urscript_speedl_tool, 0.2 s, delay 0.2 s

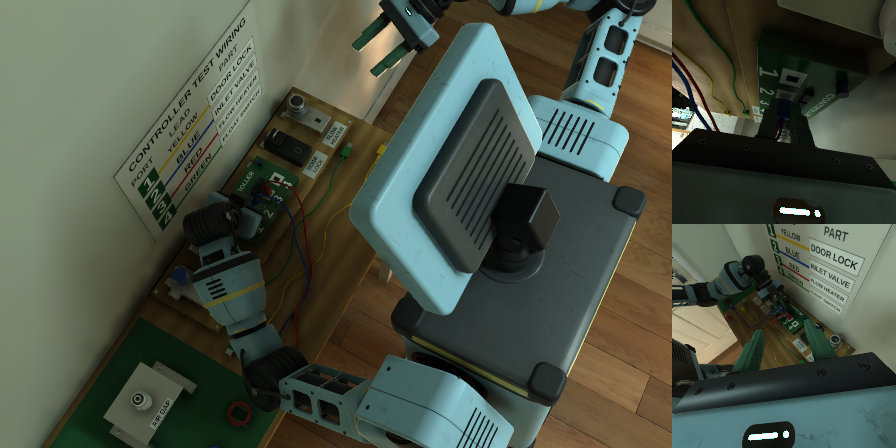R 66 1059 773, -73 53 -42, -49 1 87, 55. L -167 1352 602, 30 79 53, -87 0 49, 17. Base. Camera 1421, 1 92 38, 100 -1 0

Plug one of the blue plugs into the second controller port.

speedl(in_tool([0.000, 0.000, 0.000, 0.00, 0.00, 0.00]), a=5) # right
rq_move(127) # right
speedl(in_tool([0.023, 0.000, 0.031, 0.00, 0.00, 0.00]), a=5) # left
rq_move(254) # left
set_base([0.000, 0.000, 0.00])
